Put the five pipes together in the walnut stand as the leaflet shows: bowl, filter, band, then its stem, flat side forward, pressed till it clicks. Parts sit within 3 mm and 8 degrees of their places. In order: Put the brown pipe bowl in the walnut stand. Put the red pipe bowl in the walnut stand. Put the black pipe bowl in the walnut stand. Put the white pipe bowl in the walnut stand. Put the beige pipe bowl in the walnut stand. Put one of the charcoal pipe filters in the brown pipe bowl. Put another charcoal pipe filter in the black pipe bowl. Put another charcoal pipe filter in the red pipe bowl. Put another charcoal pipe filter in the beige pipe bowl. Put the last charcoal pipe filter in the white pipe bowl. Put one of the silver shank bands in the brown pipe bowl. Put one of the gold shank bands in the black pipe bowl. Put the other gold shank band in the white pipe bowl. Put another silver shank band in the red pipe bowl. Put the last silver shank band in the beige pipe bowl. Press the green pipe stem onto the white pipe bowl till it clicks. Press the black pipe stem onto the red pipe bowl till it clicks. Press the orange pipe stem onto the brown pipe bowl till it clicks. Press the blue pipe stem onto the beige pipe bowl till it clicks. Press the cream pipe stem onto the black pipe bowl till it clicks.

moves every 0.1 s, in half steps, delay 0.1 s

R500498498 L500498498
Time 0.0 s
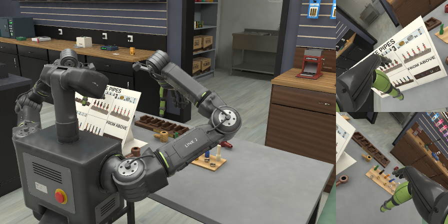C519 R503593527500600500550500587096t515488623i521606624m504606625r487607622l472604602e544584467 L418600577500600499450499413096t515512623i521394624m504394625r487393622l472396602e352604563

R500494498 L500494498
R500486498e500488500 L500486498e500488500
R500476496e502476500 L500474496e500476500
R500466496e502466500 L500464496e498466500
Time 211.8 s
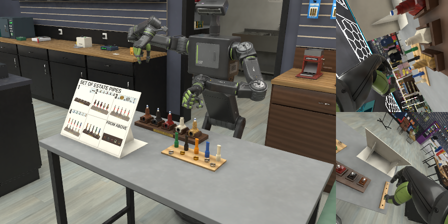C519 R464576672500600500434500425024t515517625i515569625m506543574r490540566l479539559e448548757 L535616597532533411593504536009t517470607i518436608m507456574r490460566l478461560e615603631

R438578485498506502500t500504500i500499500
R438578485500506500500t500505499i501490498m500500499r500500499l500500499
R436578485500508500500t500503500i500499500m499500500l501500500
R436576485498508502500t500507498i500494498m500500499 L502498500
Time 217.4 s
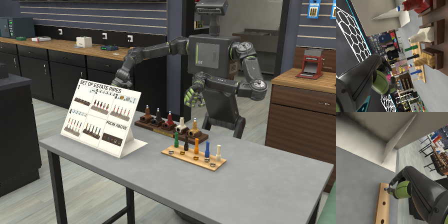C519 R417644661499600501423500437000t515538625i516557626m506544569r490541561l478540555e448579751 L538614598537541417590507544009t517470607i518436608m507456574r490460566l478461560e615602631

R530436485504492494500 L540474505520474518500
R551442471504484492500 L540474505520474518500
R569458457504478488500 L540474505520474516500
R579472451506476486500 L540474505520474516500
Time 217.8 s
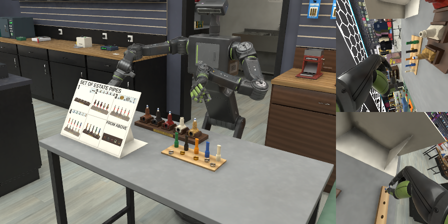C519 R425631656503600503428504430000t515538625i516557626m506544569r490541561l478540555e448573749 L547609599545557432579511561009t517470607i518436608m507456574r490460566l478461560e616601631

R585482447508474486500 L540474505520474518500e502488494
R585486447508474484500 L538474505518476516500e516440474
R587484447506474484500 L540472505518476516500e535384459
R587482449504474486500 L544474505520474516500e541384467
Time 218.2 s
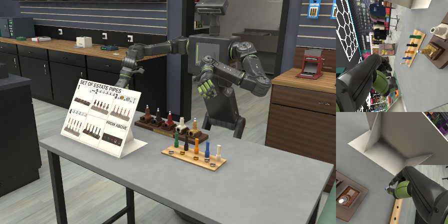C519 R443628644514599510444516419000t515538625i516557626m506544569r490541561l478540555e451572738 L555604601548572449564511576009t517470607i518436608m507456574r490460566l478461560e618596628

R587484451504476490500 L546474505522472518500e536414485
R587484453502478492500 L544474507522472518500e532438495
R589484456500480494500 L542472507520474518500e534454501
R591484458498482496500 L544472507520476518500e540462505
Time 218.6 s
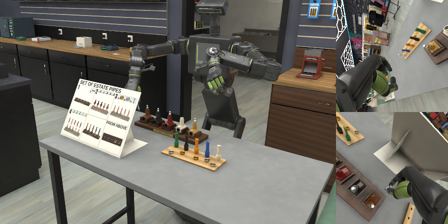C519 R463624633519597516461522411000t515538625i516557626m506544569r490541561l478540555e457571726 L565600603545584471546506589009t517470607i518436608m507456574r490460566l478461560e626575624

R591482460496486500500 L552468507520476518500e548466509
R595484464494488502500 L562466509520476520500e562480515
R595480468490492506500 L574458513516478522500e574486523
R597480472488494510500 L584452517514478524500e583482535
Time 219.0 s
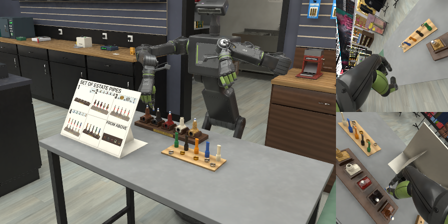C519 R483621624517597515471519406000t515538625i516557626m506544569r490541561l478540555e464570716 L576593605535593491529499596009t517470607i518436608m507456574r490460566l478461560e638568626

R596480476486496514500 L590448520512482524500
R594478474484498516500 L592448518508486522500
R596490476486498516500 L592450520506490520500
R592496478486498514500 L592446522502494518500
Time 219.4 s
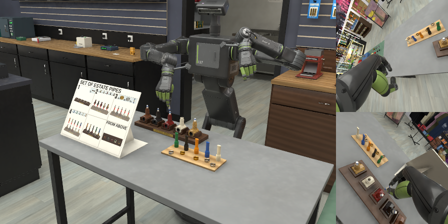C519 R504617617506600505472506404000t515538625i516557626m506544569r490541561l478540555e471567708 L596583609518598501517496598009t517470607i518436608m507456574r490460566l478461560e659565636

R576514483486498512500 L592448522500496518500
R554528489490500510500 L590448522500496518500
R530530495494500504500 L576454519498496516500
R508526500 L558466515498496512500
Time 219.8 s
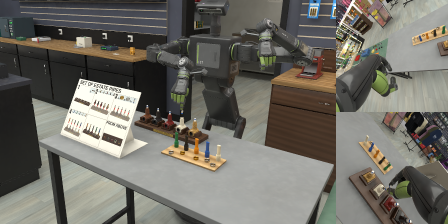C519 R519621613497600497473496404000t515538625i516557626m506544569r490541561l478540555e480568701 L615572613504600501515499599009t517470607i518436608m507456574r490460566l478461560e678562655

R498514502 L530482509
R496504502 L508492504
hold
hold
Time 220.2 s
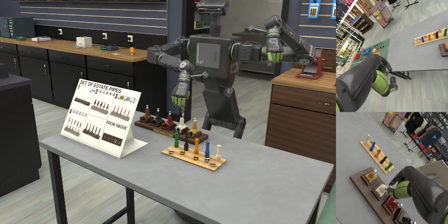C519 R519624612498600496473496404000t515538625i516557626m506544569r490541561l478540555e481570700 L621569614500600500513500599009t517470607i518436608m507456574r490460566l478461560e683562664

hold
hold
R498496506
L498496506
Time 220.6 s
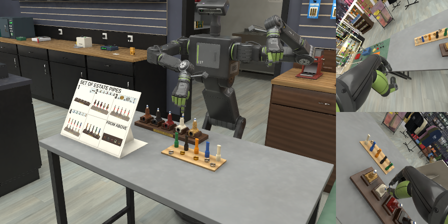C519 R519624613498600496473496404000t515538625i516557626m506544569r490541561l478540555e481570700 L621569614500600500513500599009t517470607i518436608m507456574r490460566l478461560e683562664

R498498506
hold
hold
hold
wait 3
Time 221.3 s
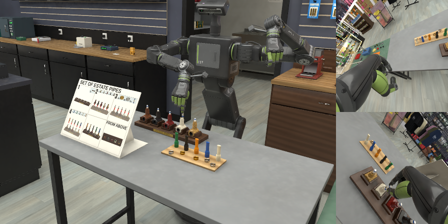C519 R519624613498600496473496404000t515538625i516557626m506544569r490541561l478540555e480570701 L621569614500600500513500599009t517470607i518436608m507456574r490460566l478461560e683562664

R498496500
R496498498
R496498496498500498500
R496498498
R494502500
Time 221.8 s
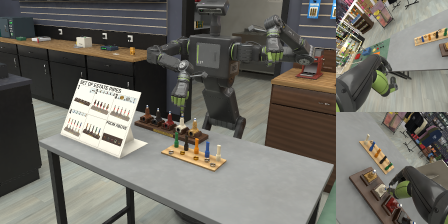C519 R519624612498600496473495404000t515538625i516557626m506544569r490541561l478540555e481570701 L621569614500600500513500599009t517470607i518436608m507456574r490460566l478461560e683562664

R498506502 L500498504
R500508504t502507498r500500499
R500508504
R500508504
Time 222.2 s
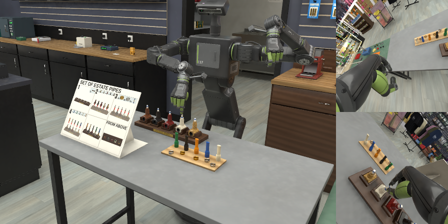C519 R518626612499600496473495404000t515538625i516557626m506544569r490541561l478540555e481571701 L621569614500600500513500599009t517470607i518436608m507456574r490460566l478461560e683562664

R500510502
R500512502
R500512502
R498508504
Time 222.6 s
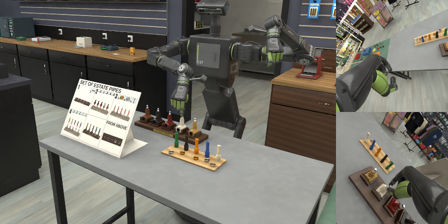C519 R518629612499600496473495404000t516538625i516557626m506544569r490541561l478540555e481572701 L621569615500600500513500599009t517470607i518436608m507456574r490460566l478461560e683562664

R498504504
hold
hold
hold
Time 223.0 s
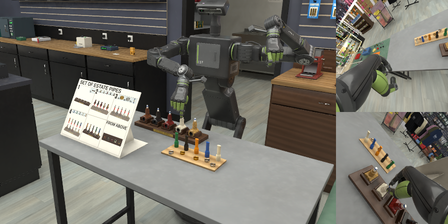C519 R518630612499600495473495404000t516538625i516557626m506544569r490541561l478540555e481573701 L621569615500600500513500599009t517470607i518436608m507456574r490460566l478461560e683562664

Rt500503499i500496499
Rt499500500i500499500
Rt500498500i500502500
Rt500496500i499504500
Rt500493499i499506499m500500502r500500501l500500501
Rt500495499r500500502l500500502
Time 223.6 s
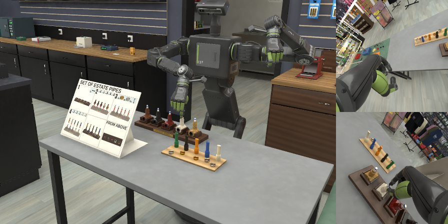C519 R518630612499600495473495404001t516536625i516559626m506544568r490541561l478540555e481573701 L621569614500600500513500599009t517470607i518436608m507456574r490460566l478461560e683562664

Ri500502500m500499503
Rm500499503r500500502l500500502
Rt500501500i500499500m500500502r500500502
Rm500500502l500500501
Rm500501502r500500502l500500501
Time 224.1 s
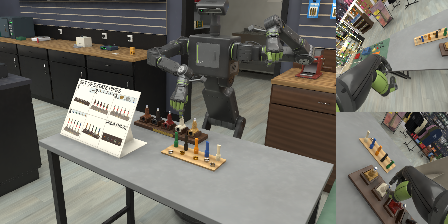C519 R518630612499600495473495404006t515531624i515563626m507543572r490541564l478540558e481573701 L621569614500600500513500599009t517470607i518436608m507456574r490460566l478461560e683562664

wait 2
Rr500499501l501499501 Lt500501501i499499502
Lt501507509i498491511
Lt501520517i497475517
Lt501533516i498466513
Lt497534508i500472505
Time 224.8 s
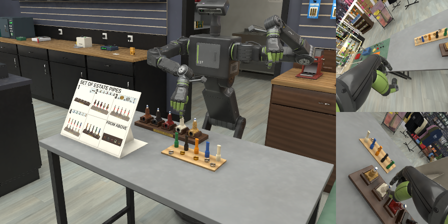C519 R518630612499600495473495404006t515532624i515562625m507544574r490540566l479539559e481573701 L621569614500600500513500599021t518477615i515425620m507456574r490460566l478461560e683562664

Lt498523501
Lt497511498i501493498
Li500496499
hold
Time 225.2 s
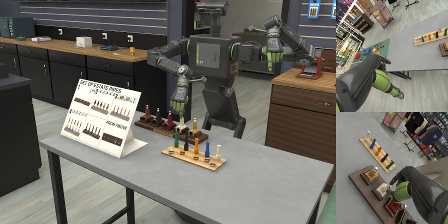C519 R518630612499600495473495404006t515532624i515562625m507544574r490540566l479539559e481573701 L621569614500600500513500599069t516511624i515397624m507456574r490460566l478461560e683562664

R500482504 L488508500t500488501i500518502
R500456504 L466528495498498500500t500484501i500514502
R496436508 L444550491498496502500t500485501i500513501
R492430516500502498500 L432564489496494502500t500488500i500509500
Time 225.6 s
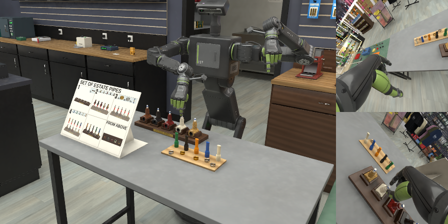C519 R518624612499600495473495404006t515532624i515562625m507544574r490540566l479539559e480569701 L616574613500600500512500599051t515499624i515409626m507456574r490460566l478461560e681561661

R481432532500504498500 L426568487496494502500t500487500i500511500
R471434552500506500500 L424568487496494502500t500487500i500510500
R463440567502506500500e451470543 L424568487496494502500t500489500i500510500
R457448577502508500500e447478551 L424570487496492502500t500491500i500511500e447522439
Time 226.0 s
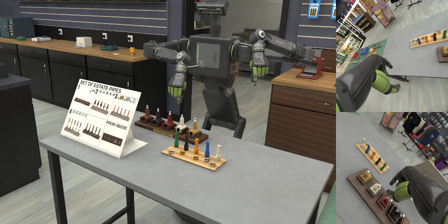C519 R514612618499600495470495405006t515532624i515562625m507544574r490540566l479539559e474563705 L602587609499600498508502600034t515486624i515419626m507456574r490460566l478461560e676563653

R453458583502508500500 L426568485496492502500t500498499i500505499e441522441
R451460585502510498500 L424568483496492502500t500488498i501514497m500500498r500500498l501499498e435524443
R451464585504510498500 L426570481496490502500t500501500i500502500m499500500r500500501l501500500e429536447
R453460585502508500500 L426570479496488504500t500491499i501511498m500500499r500500499l501500499e427542453
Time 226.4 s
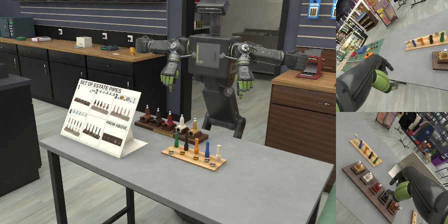C519 R504602635499600496464496407006t515532624i515562625m507544574r490540566l479539559e462558718 L586603605498600495502505600020t515478624i515429625m507456574r490460565l478461560e663568639

R453460585502508500500 L426568479496486504500t500503501i500497501m500500501r500500501l500500501e427544459
R453460585502510500500 L426566479496486504500t500501501i500497501m500500501r500500501e423544465
R453462583504510498500 L434560479498486504500t500503501i499494501e426538473
R453462583504508498500 L446550481498488504500
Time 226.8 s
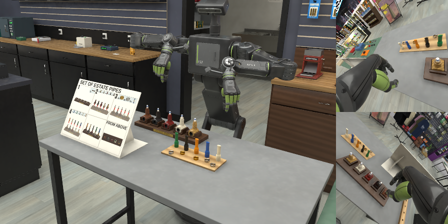C519 R494594653499600496458496409006t515532624i515562625m507544574r490540566l479539559e453554734 L569619600496600493492507599016t515475624i516433625m506456574r490460565l479461559e646577630

R453462585502508500500 L464530487498492504500
R453460585502508500500 L484512498498496502500
R453460585502508500500
R453460583502510500500
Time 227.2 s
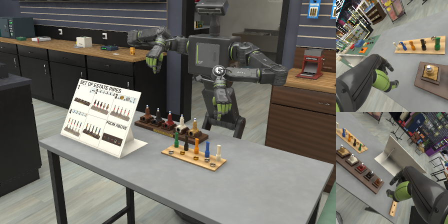C519 R483586671500600498452498412006t515532624i515562625m507544574r490540566l479539559e448552753 L561627596495600492485507599018t515477625i515430625m506456574r490460566l478461560e637582627

R453462583504510500500
R453462581504508498500
R453462581502508498500 L500498500
R455462581502508500500
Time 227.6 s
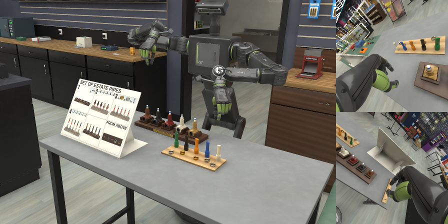C519 R473577689500600499446499416006t515532624i515562625m507544574r490540566l479539559e447552772 L561627596495599491485508599018t515477625i515430625m506456574r490460566l478461560e637582627

R459464575502508500500
R465470563502508500500
R477480542
R492490518
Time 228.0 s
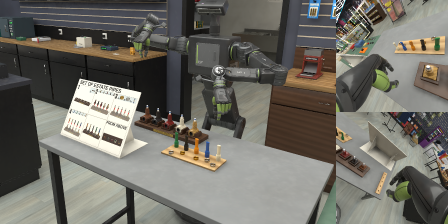C519 R463570705500600500441500419006t515532624i515562625m507544574r490540566l479539559e449554788 L561627597495599491485508599018t515477625i515430625m506456574r490460566l478461560e637582627

hold
hold
hold
hold
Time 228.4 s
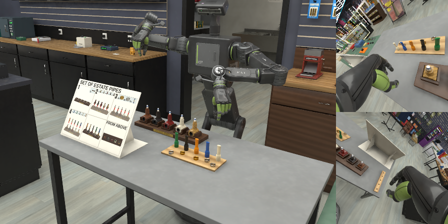C519 R462569707500600500441500419006t515532624i515562625m507544574r490540566l479539559e450554790 L561627596495599491485508599018t515477625i515430625m506456574r490460566l478461560e637582627

R504500500 L504498500
hold
hold
hold
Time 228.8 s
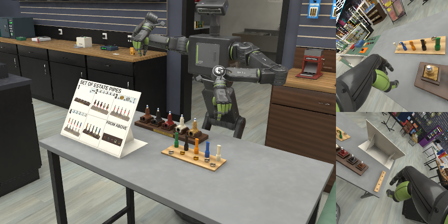C519 R462570706500600500441500419006t515532624i515562625m507544574r490540566l479539559e450554790 L561627596495599491485508599018t515477625i515430625m506456574r490460566l478461560e637582628

B502503498
B507510490
L502498498 B514520479
B522531469
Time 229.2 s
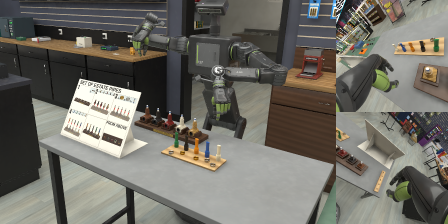C519 R462570707500600500439500421006t515532624i515562625m507544574r490540566l479539559e451554789 L559626594495599491488508599018t515477625i515430625m506456574r490460566l478461560e636582625

B529540461
B534546455
B537549451
B538550450
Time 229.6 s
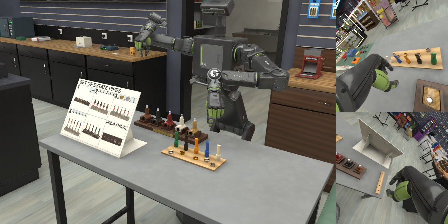C519 R466569698500600500430500429006t515532624i515562625m507544574r490540566l479539559e462554783 L548627575493599492500508600018t515477625i515430625m506456574r490460566l478461560e629582600

B536547452
B534544454
B528538461
B522531469
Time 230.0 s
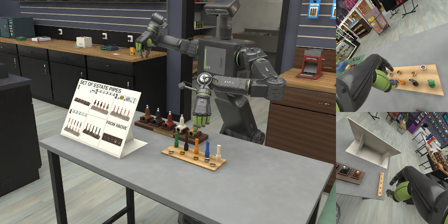C519 R467570689500600500420500439006t515532624i515562625m507544574r490540566l479539559e477554774 L530627555492599494514507599018t515477625i515430625m506456574r490460566l478461560e613582568

B515521479
B508510490
hold
hold
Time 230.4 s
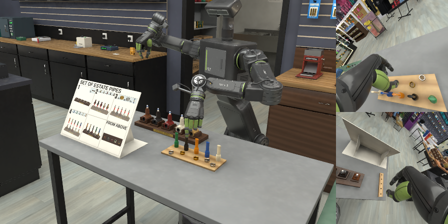C519 R467569686500600501417500444006t515532624i515562625m507544574r490540566l479539559e483554770 L523627549492600494519507598018t515477625i515430625m506456574r490460566l478461560e605582554

hold
hold
hold
R502498494
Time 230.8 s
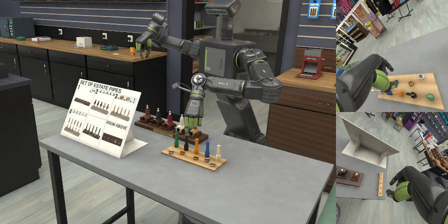C519 R467570687500600500417500444006t515532624i515562625m507544574r490540566l479539559e483554769 L523626550492599494519508598018t515477625i515430625m506456574r490460566l478461560e605582554

hold
hold
L480514512502496496500
R502498502 L456534519504492494500
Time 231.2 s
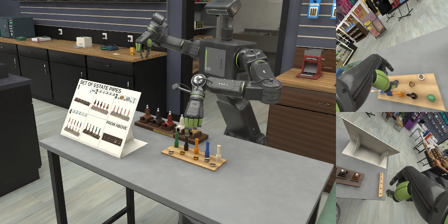C519 R467570686500600500417500444006t515532624i515562625m507544574r490540566l479539559e482554769 L523627550492600494519508598018t515477625i515430625m506456574r490460566l478461560e605582554

L440550525506490492500
L438556525506490490500
L450556523506492492500
L464550519504494494500
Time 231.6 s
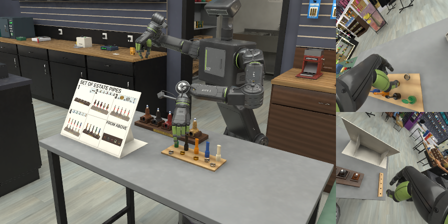C519 R466570686500600500417500444006t515532624i515562625m507544574r490540566l479539559e482554769 L509639555500600499512501599018t515477625i515430625m506456574r490460566l478461560e589588558

L482538510502496498500
L496526504
L502512500
hold
